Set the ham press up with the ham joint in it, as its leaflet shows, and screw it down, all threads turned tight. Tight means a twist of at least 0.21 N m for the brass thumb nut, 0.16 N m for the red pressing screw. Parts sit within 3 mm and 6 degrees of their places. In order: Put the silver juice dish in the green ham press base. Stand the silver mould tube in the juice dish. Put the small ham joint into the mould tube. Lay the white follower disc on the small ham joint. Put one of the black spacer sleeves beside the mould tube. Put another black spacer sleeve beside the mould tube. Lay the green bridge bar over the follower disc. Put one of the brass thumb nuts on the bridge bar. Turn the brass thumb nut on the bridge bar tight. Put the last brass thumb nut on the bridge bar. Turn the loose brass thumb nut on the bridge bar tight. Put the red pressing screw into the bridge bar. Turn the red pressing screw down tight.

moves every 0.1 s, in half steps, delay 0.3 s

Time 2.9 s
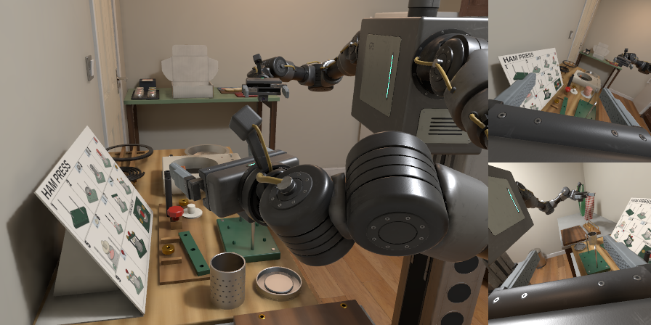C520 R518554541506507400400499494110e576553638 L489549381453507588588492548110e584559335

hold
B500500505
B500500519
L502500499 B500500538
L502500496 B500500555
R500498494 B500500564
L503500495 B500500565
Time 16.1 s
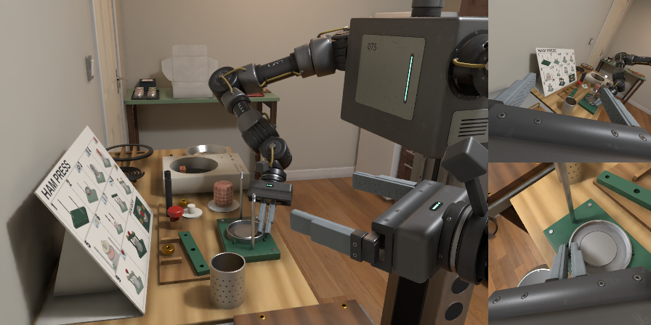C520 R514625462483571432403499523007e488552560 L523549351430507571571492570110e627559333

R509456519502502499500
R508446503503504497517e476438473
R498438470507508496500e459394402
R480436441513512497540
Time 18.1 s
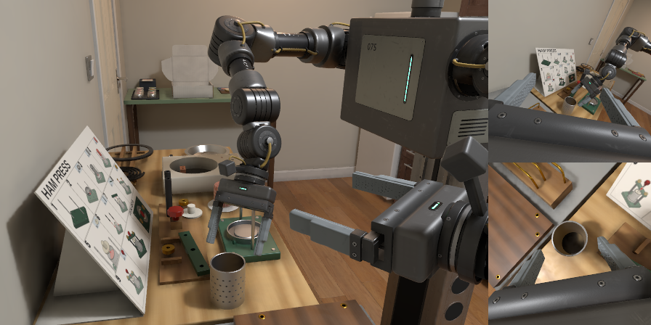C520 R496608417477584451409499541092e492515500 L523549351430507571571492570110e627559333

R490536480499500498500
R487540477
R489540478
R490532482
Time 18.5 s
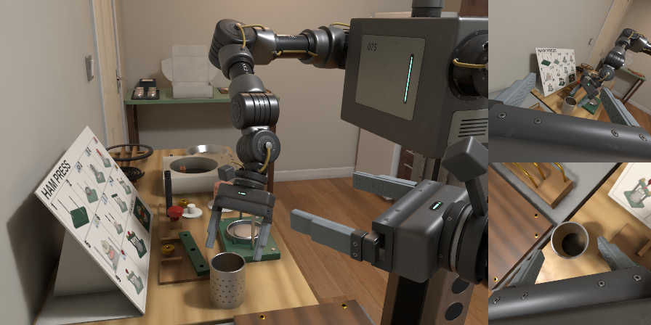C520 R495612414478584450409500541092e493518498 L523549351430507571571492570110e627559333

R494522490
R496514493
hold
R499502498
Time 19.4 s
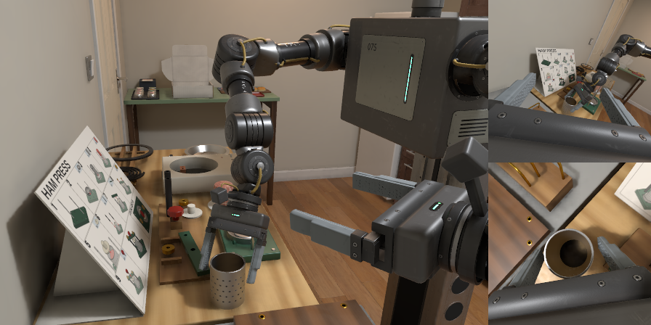C520 R493620410478584450409500541092e494526495 L523549351430507571571492570110e627559333

hold
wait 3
R500480503
R499462508500502500500e494464505
R492438531500508500500e486444520
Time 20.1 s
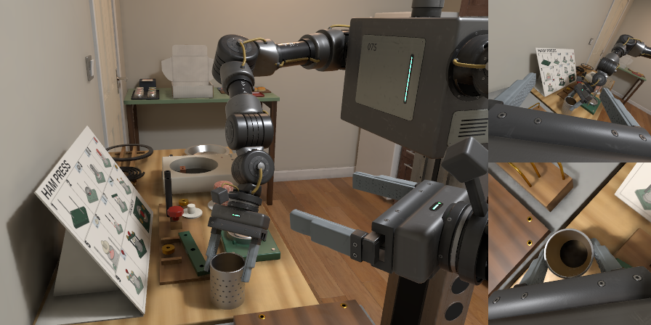C520 R493620410478583449409500541069e494526495 L523549351430507571571492570110e627559333

R491430559500514500500e479436543
R484432588500526500500e473440561
R485444607500534500500e476444566
R483456617500538500500e481450560
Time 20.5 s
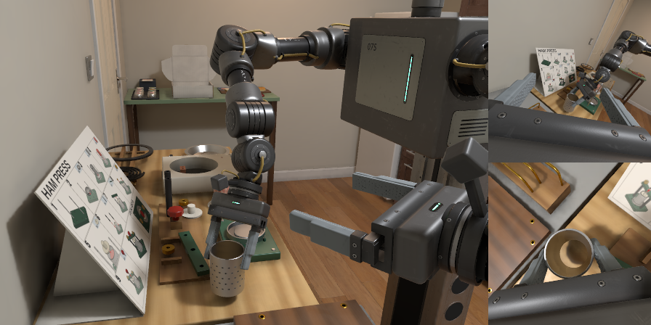C520 R492612413476583450410500544069e493520497 L523549351430506571571491570110e627559333

R487464621500540500500e485454556
R491474623500542500500e490460546
R501484622500544500500e495468531
R520498613502544499500e506474498
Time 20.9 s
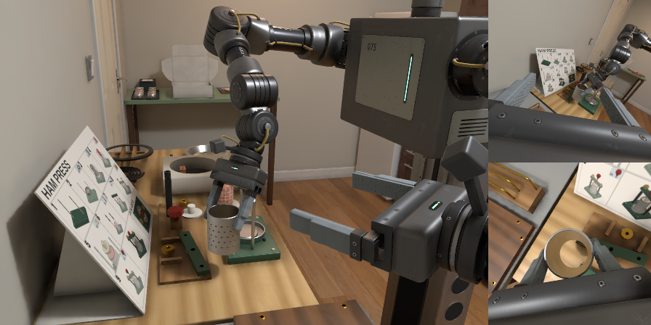C520 R489601436464583457423500564069e488507511 L523549351430507571571492570110e627559333

R540510600502542499500e517484461
R560528575501532502500e529500421
R568544552501522502500
R554550527501512502500
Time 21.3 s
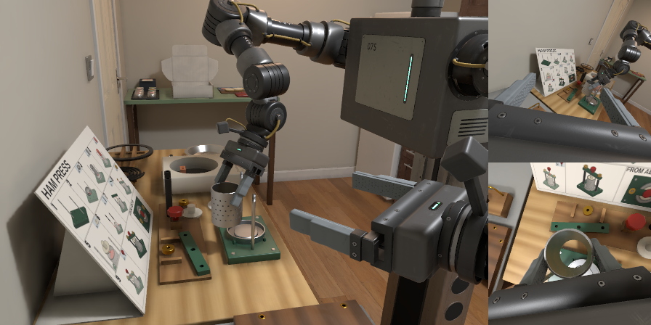C520 R491600458455583468444501583069e488502513 L523549351430507571571492570110e627559333

R526544512
R507528505
R501512504
hold
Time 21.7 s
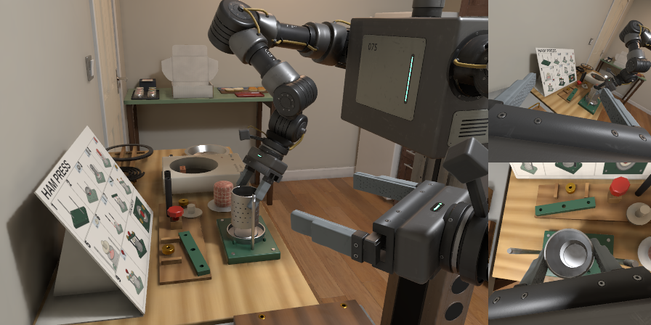C520 R501607465451583473453501588069e493506501 L523549351430506571571491570110e627559333

hold
hold
hold
R500504500
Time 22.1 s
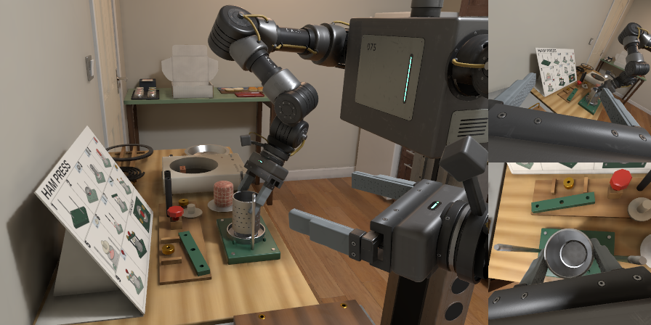C520 R501609465451583474453500588069e493509498 L523549351430507571571492570110e627559333

R499508498
R500510500
R500510500
R501512502
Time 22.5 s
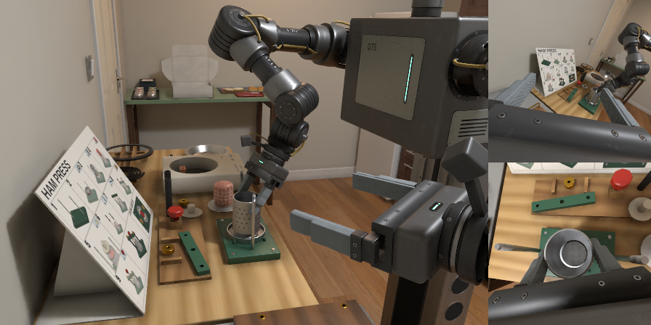C520 R501610465451583474453500588069e493510498 L523549351430507571571492570110e627559333

R500512500
R501510502
hold
R501502502
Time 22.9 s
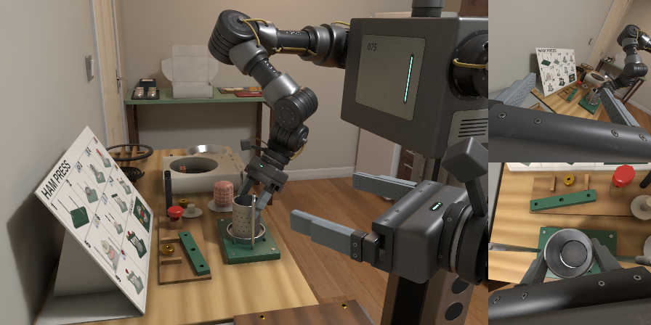C520 R501613465451583474453500588069e493513498 L523549351430507571571492570110e627559333

hold
hold
R500500500500500500514
hold
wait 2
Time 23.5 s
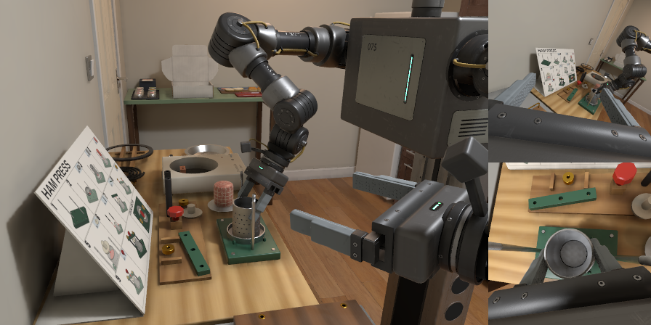C520 R501613465451583474453500588069e493514498 L523549351430507571571492570110e627559333

R505492503
R515476508
R521450506500498500500
R523422499500494500500
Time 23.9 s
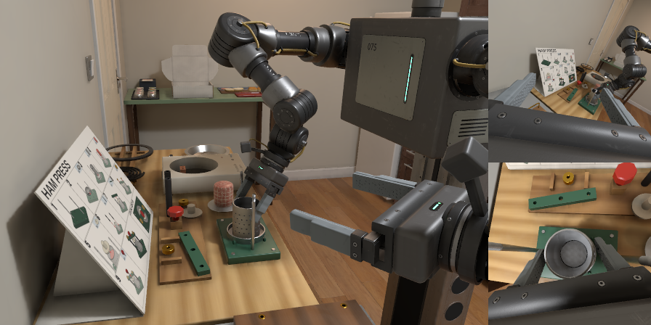C520 R501613465451583474453500588083e493513498 L523549351430507571571492570110e627559333

R505412496500486500500
R479422500500476500500
R446446521500470500500
R421470546500468500500e434510715
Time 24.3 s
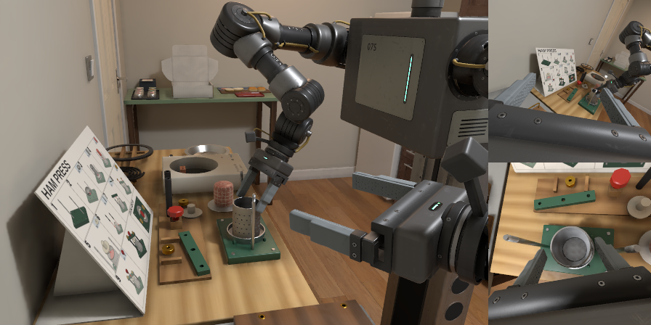C520 R505603465452583472451500587083e495501498 L523549351430506571571492570110e627559333

R410488571498468501500e446542753
R415500588498470501500e475562762
R431508601498472501497e508570754
R449514609498472501500e539568738
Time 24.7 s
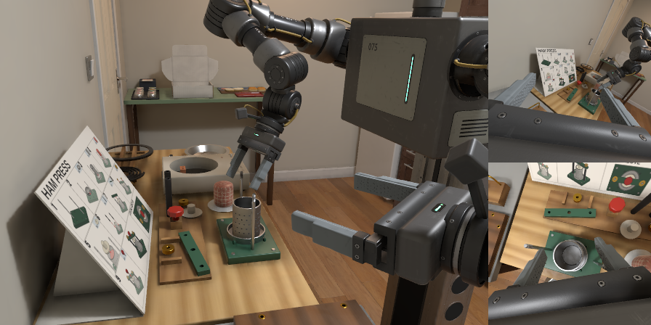C520 R495593470458583464435500576083e484500533 L523549351430506571571491570110e627559333

R473518614497470500500e562558712
R491520620497470500500e580550694
R512522623500470500500e593546672
R529522618498474501500e600536649
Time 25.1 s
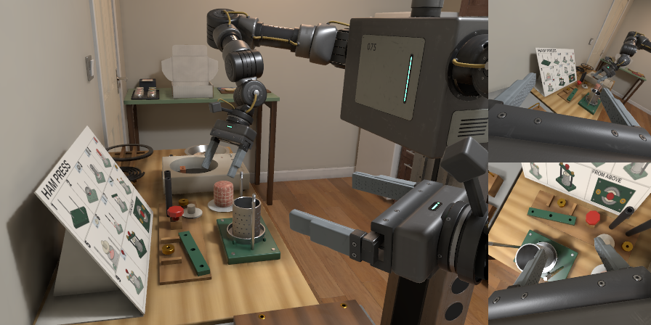C520 R483594486464583457424500564080e485510568 L523549351430507571571491570110e627559333

R539528604500478500500e596534621
R536534580500484500500e579530587
R524540548e547526547
R509542516500496500500e513518515
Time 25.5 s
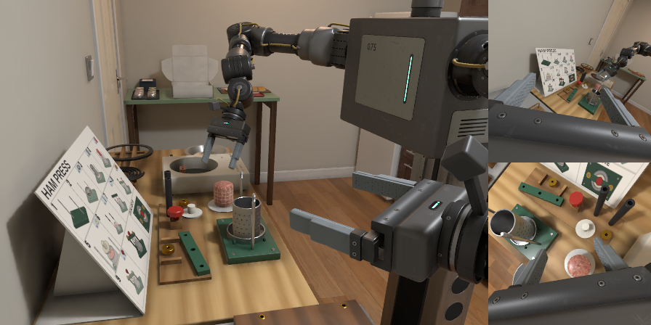C520 R485599512473583450412500547080e507520608 L523549351430507571571492570110e627559333

R500534497e496518495
R496516493e493510492
Re497502500
hold
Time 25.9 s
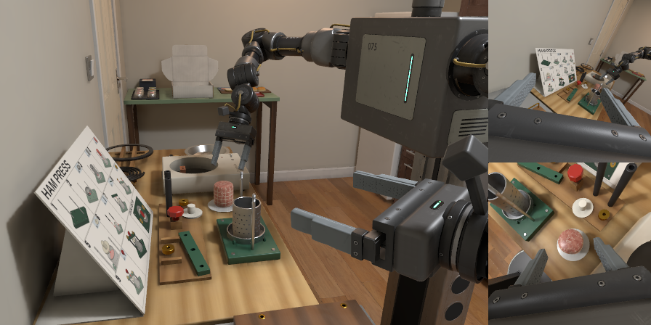C520 R489606520476582449409500542080e512524613 L523549351430507571571492570110e627559333

hold
R498514491
R493528483
R492540475
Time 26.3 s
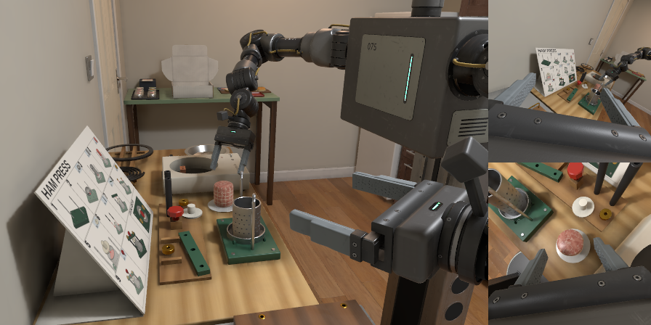C520 R488607519476582449409500542080e512525612 L523549351430507571571492570110e627559333

R489542475
R493534480
R494522487
hold
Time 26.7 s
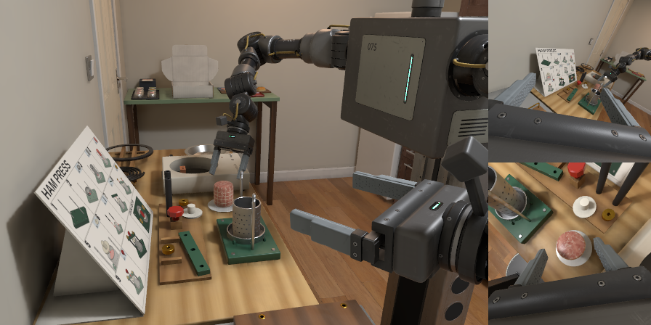C520 R487613516476583449409500542080e508528608 L523549351430507571571492570110e627559333

R499504498
hold
R500500500500502500464
hold
